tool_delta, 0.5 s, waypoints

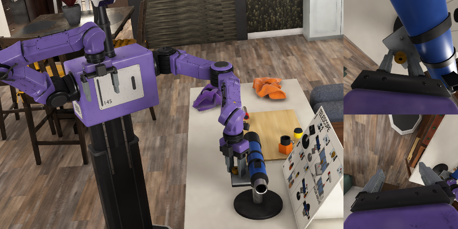R -317 612 1531, 0 100 0, 89 0 46, 94. L 121 909 1416, 1 100 -1, 69 -1 -73, 41. Base. Camera 1064, -5 43 90, 99 12 0

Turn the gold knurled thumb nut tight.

R500500500 L500499499500500353500 B500500500
